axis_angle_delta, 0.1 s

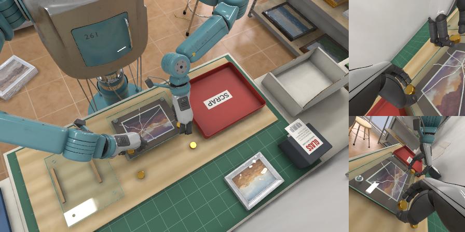R 528 -101 65, 0 -1 -100, 15 99 -1, 34, tips 16 23 124, 24 71 125, 7 72 125. L 528 90 64, -1 1 -100, -99 13 1, 33, tips 15 -23 124, 24 -70 125, 7 -71 125. Base. Camera 770 -130 768, -35 28 -89, 51 86 6

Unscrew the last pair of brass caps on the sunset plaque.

right position: 0.0 0.1 0.0; rotation: 0.03 0.00 -1.00 19.5; gripper: 3.5; thumb: 0.0 -0.1 0.0; index: 0.0 0.1 0.1; middle: -0.1 0.0 0.0
left position: 0.1 0.0 0.0; rotation: -0.02 0.00 -1.00 21.5; gripper: 3.5; thumb: 0.0 0.1 0.0; index: 0.0 -0.1 0.0; middle: 0.0 0.0 0.0
base: 0.0 0.0 0.0
